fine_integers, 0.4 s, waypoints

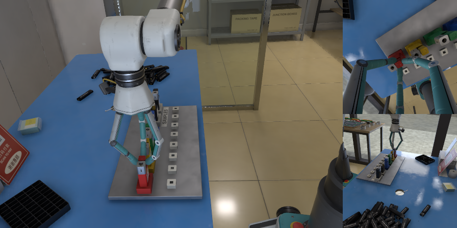R 532 107 95, 0 1 -100, -78 -62 0, 16, tips 0 -16 199, 10 6 198, -12 7 199. Base. Camera 338 584 538, 20 -82 -54, -98 -20 -6
53216,10727,9471,-28258,13602,33,1553,0,-1594,19887,1042,604,19829,-1247,741,19922,0,0,0

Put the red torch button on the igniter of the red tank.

53212,10746,9412,-28262,13601,34,2168,0,-1942,19902,1343,738,19847,-1595,891,19920,16,-15,0
